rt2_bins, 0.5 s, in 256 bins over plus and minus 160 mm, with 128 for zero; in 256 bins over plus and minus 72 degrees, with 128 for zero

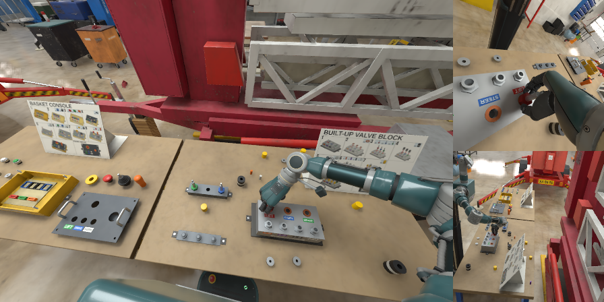R 389 -116 90, -1 -1 -100, -73 69 0, 23, tips 14 28 124, 24 65 125, 6 65 124, -10 41 58, -22 41 52. Base. Camera 131 11 698, 64 13 -76, 19 -98 0

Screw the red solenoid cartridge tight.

0 129 128 128 129 128 39 234 128 128 128 128 128 128 128 128 128 128 129 127 128 129 127 128 128 128
